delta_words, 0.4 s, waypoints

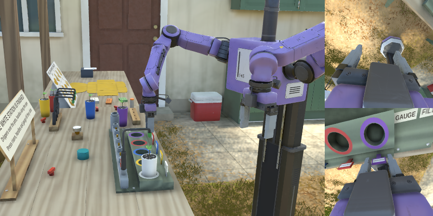R -45 554 1566, 3 100 1, -18 0 98, 50. L 299 367 1048, 0 100 0, -51 0 86, 94. Base. Camera 626, 1 28 96, 100 -2 0

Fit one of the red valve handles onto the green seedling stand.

R up 8 tipaway 0 L left 1 away 1
